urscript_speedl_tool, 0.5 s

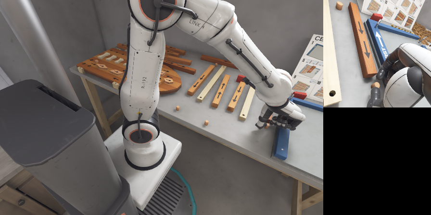R 455 537 447, 1 100 0, 96 -1 28, 9, tips 24 45 155, 25 88 157, 9 62 106, -14 57 94, -30 56 85. Base. Camera 1409, -1 69 73, 100 1 0

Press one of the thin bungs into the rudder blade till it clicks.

speedl(in_tool([0.000, 0.000, 0.000, 0.00, 0.00, 0.00]), a=5)
rq_move(254)
set_thumb([0.000, 0.012, 0.000])
set_index([0.003, -0.020, 0.000])
set_middle([0.000, 0.000, 0.000])
set_ring([0.000, 0.000, 0.000])
set_little([0.000, 0.000, 0.000])
set_base([0.000, 0.000, 0.000])
